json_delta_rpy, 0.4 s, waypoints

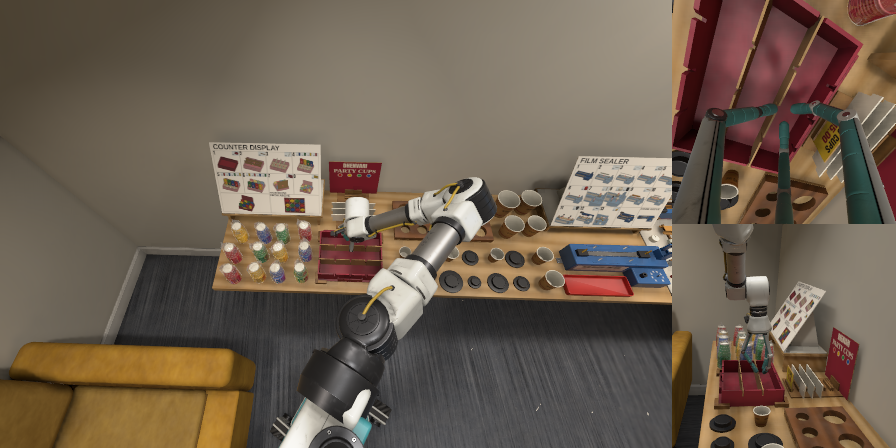R 255 -599 67, 8 -9 -99, 42 -90 11, 21, tips 0 -17 200, 15 9 200, -14 9 199. Base. Head -59 60. Camera 6 -70 1213, 26 -43 -86, -86 -52 0

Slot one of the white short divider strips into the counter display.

{"arm": {"position": {"x": 68.8, "y": -140.7, "z": 25.4}, "rotation": {"roll": 3.7, "pitch": 4.1, "yaw": 3.1}, "grip": 0.13, "thumb": {"thumb_x": 0.0, "thumb_y": 0.5, "thumb_z": -0.2}, "index": {"index_x": 0.1, "index_y": 0.0, "index_z": 0.0}, "middle": {"middle_x": -0.2, "middle_y": 0.0, "middle_z": 0.0}}, "base": {"forward": 0.0, "left": 0.1, "turn_left": 0.0}}
